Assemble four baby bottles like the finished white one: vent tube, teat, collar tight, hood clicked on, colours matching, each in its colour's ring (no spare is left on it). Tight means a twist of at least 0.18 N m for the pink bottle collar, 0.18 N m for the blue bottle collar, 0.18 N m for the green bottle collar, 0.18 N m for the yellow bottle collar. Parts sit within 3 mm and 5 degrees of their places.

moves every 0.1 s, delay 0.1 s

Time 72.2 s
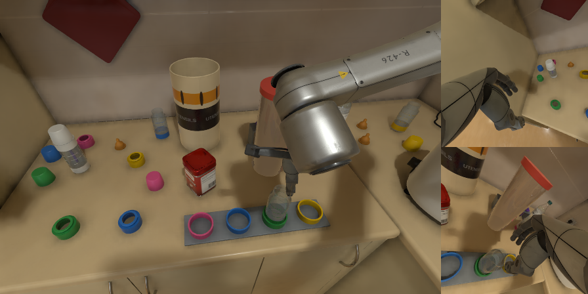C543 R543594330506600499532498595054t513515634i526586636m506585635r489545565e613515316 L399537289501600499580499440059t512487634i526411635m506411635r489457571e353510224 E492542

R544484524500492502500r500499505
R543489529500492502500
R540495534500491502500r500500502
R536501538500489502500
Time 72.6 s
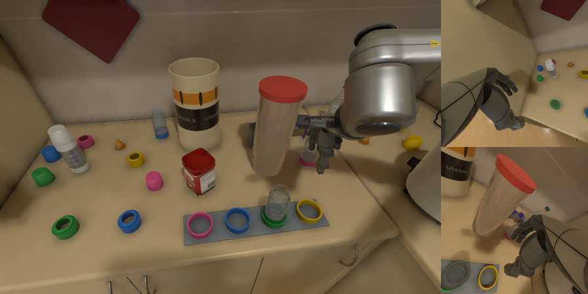C542 R561589343504600499520500598059t512513634i526588636m506588635r489544570e634517292 L399536289500600500580499440059t512487634i526411635m506411635r489457571e353510225 E492542

R531505542501488502500e514506476
R526507545501488502500
R519508548501488502500
R513509547501488502500
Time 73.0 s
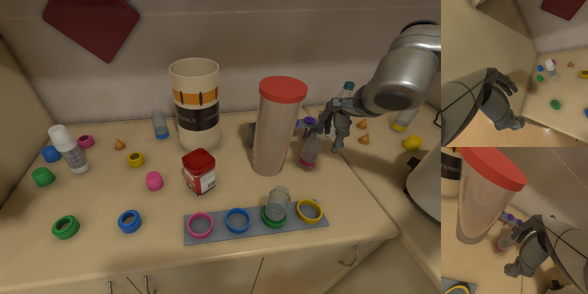C542 R572592363502600499501501600059t512513634i526588636m506588635r489543571e638520286 L399537289500600500580499440059t512487634i526411635m506411635r489457571e353510224 E492542

R508508542501489502500
R505508534502491501500
R502509522502494501500
R500509512501496501500
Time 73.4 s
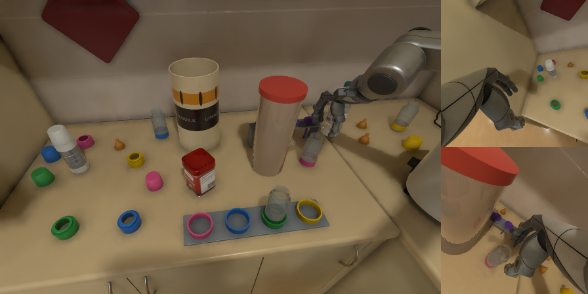C543 R575595378501600500487500599059t512513634i526588636m506588635r489543571e636524291 L399537289500600499580499440059t512487634i526411635m506411635r489457571e353510224 E492542

R498507504
R499505500
hold
hold
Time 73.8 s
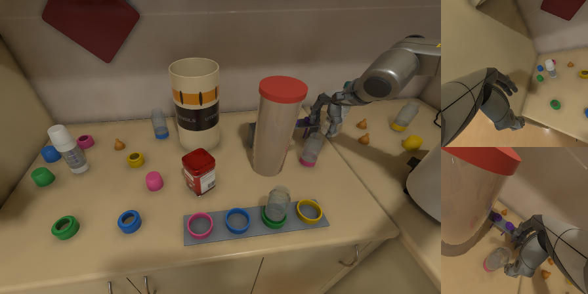C543 R575598380500600500486500599059t512513634i526588636m506588635r489543571e636525292 L399536289500600500580499440059t512487634i526411635m506411635r489457571e353510224 E492542

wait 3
R499499499
R498499499
hold
hold
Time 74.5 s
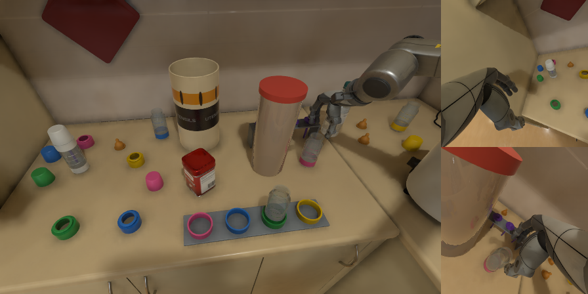C543 R575598380500600500486500599059t512513634i526588636m506588635r489543571e636525293 L399537289500600499580499440059t512487634i526411635m506411635r489457571e353510224 E492542

R500507498
R499516498
R499519499
R499519499t500502500i500498500m500499500
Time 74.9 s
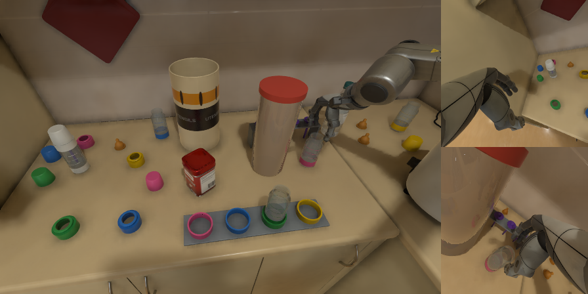C543 R574602380500600500486500599059t512513634i526588636m506588635r489543571e635527294 L399536289500600500580499440059t512487634i526411635m506411635r489457571e353510224 E492542

R500515498t501505500i500495500m500495500
R500509498t501505500e497500505
Rt501505500i500495500m500495500
Rt501504500i500494500m500495500
